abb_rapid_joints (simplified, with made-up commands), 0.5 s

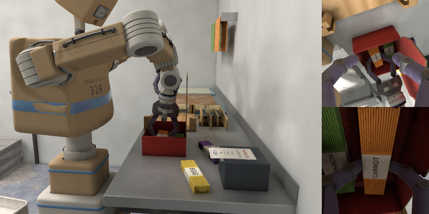R joints 112 8 -108 102 -54 21 8, 334 -22 36, -14 26 -96, -99 -2 14, 35, tips 0 -25 146, 0 26 147. L joints 124 50 -91 130 -65 25 -10, 336 163 173, 11 -45 -89, 96 -17 21, 51, tips 0 34 146, 0 -33 146. Torso joints 389. Base. Camera 441 -949 343, -12 97 -21, 99 12 0
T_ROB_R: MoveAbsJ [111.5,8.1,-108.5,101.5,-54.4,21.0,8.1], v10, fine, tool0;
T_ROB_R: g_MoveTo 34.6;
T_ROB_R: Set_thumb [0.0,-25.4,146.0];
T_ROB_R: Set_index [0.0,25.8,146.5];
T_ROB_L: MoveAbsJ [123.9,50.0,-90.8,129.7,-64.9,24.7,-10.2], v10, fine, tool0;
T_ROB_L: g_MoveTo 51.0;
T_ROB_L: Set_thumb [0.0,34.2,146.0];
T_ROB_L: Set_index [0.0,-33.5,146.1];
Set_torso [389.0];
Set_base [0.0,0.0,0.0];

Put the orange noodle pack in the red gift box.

T_ROB_R: MoveAbsJ [110.7,8.2,-108.9,101.9,-54.1,19.9,8.0], v10, fine, tool0;
T_ROB_R: g_MoveTo 19.7;
T_ROB_R: Set_thumb [0.0,-19.4,144.0];
T_ROB_R: Set_index [0.0,16.8,144.5];
T_ROB_L: g_MoveTo 51.3;
T_ROB_L: Set_thumb [0.0,34.4,146.0];
T_ROB_L: Set_index [0.0,-33.8,146.2];
Set_base [0.1,0.1,0.0];
